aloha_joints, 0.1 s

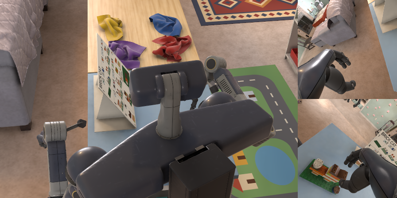R joints 77 55 -63 90 87 -97 -62, 424 -335 960, 0 1 -100, 38 93 1, 43, tips 15 18 125, 24 75 125, 6 75 126, -10 40 66, -22 39 60. L joints 39 30 -46 114 15 -98 17, 483 199 963, -1 0 -100, -100 0 1, 43, tips 15 -18 124, 24 -76 125, 6 -75 125, -10 -41 66, -21 -39 60. Torso joints 603. Base. Camera -592 418 2138, 65 -37 -66, -51 -86 -1
[0.680, 0.528, -0.805, 1.993, 0.269, -1.704, 0.302, 0.45, 0.015, -0.018, 0.124, 0.024, -0.076, 0.125, 0.006, -0.075, 0.125, -0.010, -0.041, 0.066, -0.021, -0.039, 0.060, 1.339, 0.957, -1.094, 1.576, 1.516, -1.686, -1.076, 0.45, 0.015, 0.018, 0.125, 0.024, 0.075, 0.125, 0.006, 0.075, 0.126, -0.010, 0.040, 0.066, -0.022, 0.039, 0.060, 0.603, 0.000, 0.000, 0.000]

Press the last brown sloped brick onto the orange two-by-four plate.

[0.681, 0.525, -0.806, 1.993, 0.267, -1.700, 0.300, 0.45, 0.015, -0.017, 0.124, 0.024, -0.076, 0.125, 0.006, -0.075, 0.125, -0.010, -0.041, 0.066, -0.021, -0.039, 0.060, 1.412, 1.031, -1.062, 1.580, 1.609, -1.757, -1.090, 0.63, 0.015, 0.009, 0.125, 0.024, 0.084, 0.125, 0.006, 0.084, 0.126, -0.010, 0.040, 0.066, -0.021, 0.039, 0.060, 0.604, 0.000, 0.000, 0.000]
